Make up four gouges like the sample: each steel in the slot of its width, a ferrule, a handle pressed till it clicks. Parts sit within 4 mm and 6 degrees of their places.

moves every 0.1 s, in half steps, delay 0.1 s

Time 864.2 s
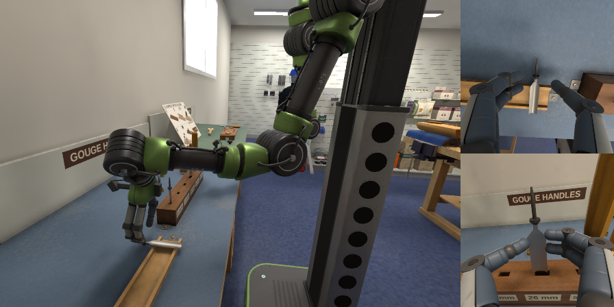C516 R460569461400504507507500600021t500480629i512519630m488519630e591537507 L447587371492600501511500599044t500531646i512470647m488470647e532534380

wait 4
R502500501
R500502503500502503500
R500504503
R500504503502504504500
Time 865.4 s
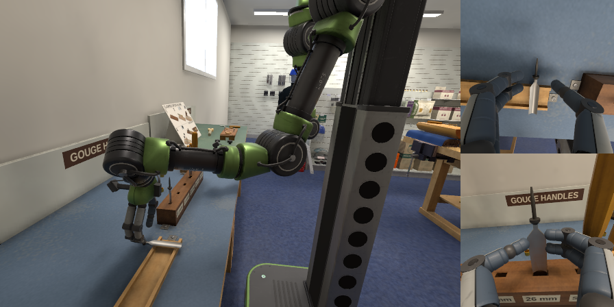C516 R460570461400502509509499600021t500480629i512519630m488519630e590537507 L447587371492600501511500599044t500531646i512470647m488470647e532534380

R502514501
R502514501
R502514501
R502514501
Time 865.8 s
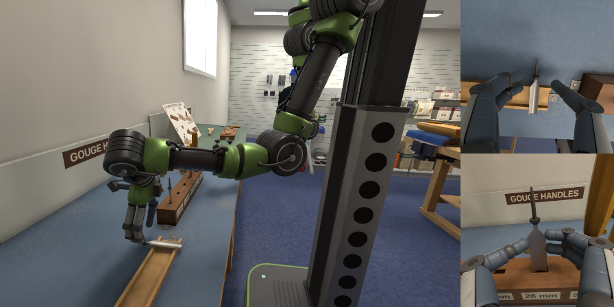C516 R460573461400502509509499600021t500480629i512519630m488519630e589538507 L447587371492600501511500599044t500531646i512470647m488470647e532534380

R503514500
R503514500
R503514500
R502514501
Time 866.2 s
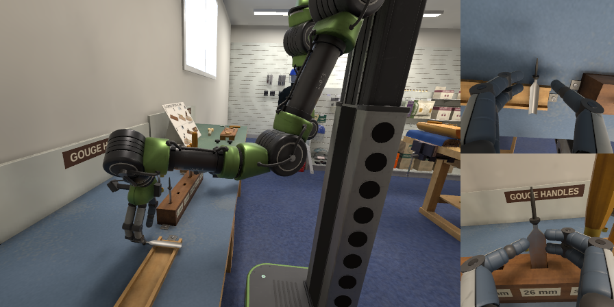C516 R460575461400502509509499600021t500480629i512519630m488519630e588538506 L447587371492600501511500599044t500531646i512470647m488470647e532534380

R502514501
R503514502
R502514501
R502514501
